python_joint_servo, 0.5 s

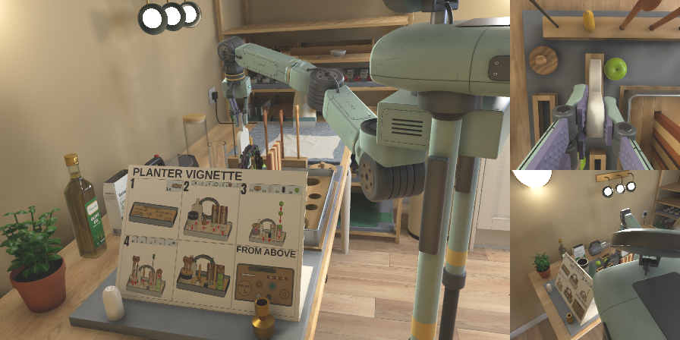R joints 45 109 -88 43 -88 101 -113, 850 -297 245, 6 -17 -98, -94 -34 0, 13. Torso joints 617. Base. Camera -44 840 625, 56 -74 -37, -81 -58 -7
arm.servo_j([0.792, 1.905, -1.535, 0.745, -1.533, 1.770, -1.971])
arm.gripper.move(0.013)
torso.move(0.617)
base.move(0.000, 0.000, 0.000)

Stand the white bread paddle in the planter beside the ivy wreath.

arm.servo_j([0.999, 2.001, -1.450, 0.976, -1.467, 1.824, -1.914])
arm.gripper.move(0.000)
